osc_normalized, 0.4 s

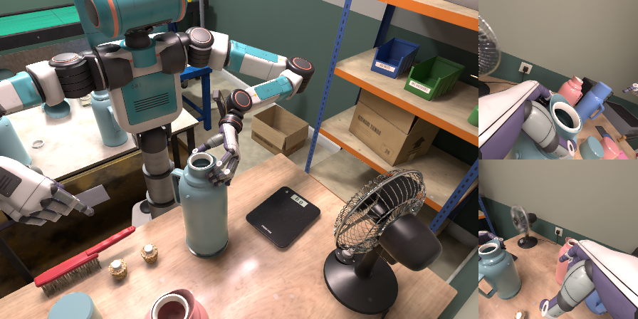R 476 -298 423, -18 48 -86, 94 34 0, 50, tips 14 0 122, 15 95 121, 6 36 87, -9 32 79, -18 32 70. L 437 -8 326, 9 -92 -38, -100 -9 0, 65, tips 14 -1 122, 21 -78 123, 4 -84 123, -13 -91 119, -28 -102 98. Camera 957 -267 881, -61 43 -67, 55 84 3

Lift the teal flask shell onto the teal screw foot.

[0.000, 0.000, 0.000, 0.000, 0.000, 0.000, -0.08, 0.000, 0.000, 0.000, 0.000, 0.000, 0.000, 0.000, 0.000, 0.000, 0.000, 0.000, 0.000, 0.000, 0.000, 0.000, 0.009, 0.008, 0.002, 0.000, 0.000, 0.000, -0.08, 0.006, 0.003, 0.000, 0.000, 0.000, 0.000, 0.000, 0.000, 0.000, 0.000, 0.000, 0.000, 0.000, 0.000, 0.000]
